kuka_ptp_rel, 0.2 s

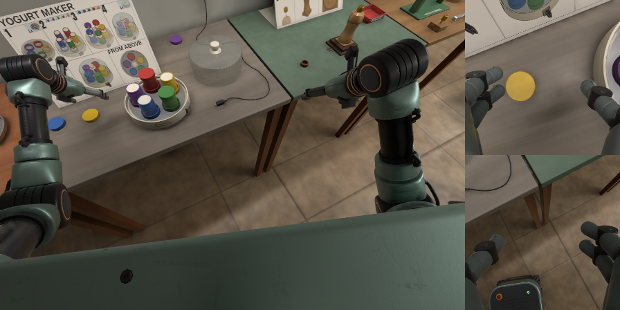R joints 13 29 135 26 -111 115, 491 -309 208, 54 -6 -84, -11 -99 0, 86, tips 0 -52 146, 12 51 147, -12 51 147. L joints 34 24 77 22 -81 80, 677 421 104, 50 5 -87, -5 -100 -8, 88, tips 0 53 145, 12 -52 146, -12 -52 147. Torso joints 746. Base. Camera 117 -7 638, 46 -6 -89, -12 -99 0

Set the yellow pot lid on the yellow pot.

R: PTP_REL {A1 -0.03, A2 0.11, A3 0.03, A4 0.10, A5 0.05, A6 0.09}
R: GRIP(86.3)
L: PTP_REL {A1 0.93, A2 0.66, A3 -7.08, A4 -1.74, A5 5.50, A6 1.77}
L: GRIP(87.8)
